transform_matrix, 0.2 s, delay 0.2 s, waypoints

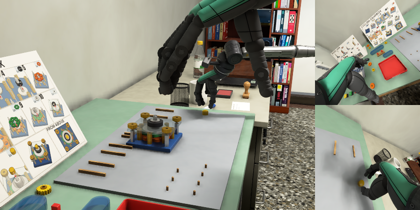R 498 -521 49, -1 -1 -100, 74 -67 -1, 32, tips 15 23 124, 23 70 125, 6 71 125, -10 40 66, -22 39 60. L 423 292 307, 0 0 -100, -100 0 0, 96, tips 15 12 123, 21 -106 124, 4 -106 125, -13 -107 122, -28 -104 102. Base. Camera 401 732 408, 21 -94 -28, -98 -22 1
right matrix: 0.672 0.741 -0.013 0.498 0.741 -0.672 -0.005 -0.521 -0.013 -0.006 -1.000 0.049; gripper: 0.032; thumb: 0.015 0.023 0.124; index: 0.023 0.070 0.125; middle: 0.006 0.071 0.125; ring: -0.010 0.040 0.066; little: -0.022 0.039 0.060
left matrix: 0.000 -1.000 0.001 0.423 -1.000 0.000 0.000 0.292 0.000 -0.001 -1.000 0.307; gripper: 0.096; thumb: 0.015 0.012 0.123; index: 0.021 -0.106 0.124; middle: 0.004 -0.106 0.125; ring: -0.013 -0.107 0.122; little: -0.028 -0.104 0.102
base: 0.000 0.000 0.000

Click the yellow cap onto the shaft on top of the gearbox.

right matrix: 0.679 0.734 -0.011 0.499 0.734 -0.679 -0.010 -0.519 -0.015 -0.001 -1.000 0.031; index: 0.024 0.071 0.125; middle: 0.006 0.069 0.125; little: -0.021 0.039 0.060
left matrix: 0.001 -1.000 -0.001 0.423 -1.000 -0.001 0.000 0.292 0.000 0.001 -1.000 0.307
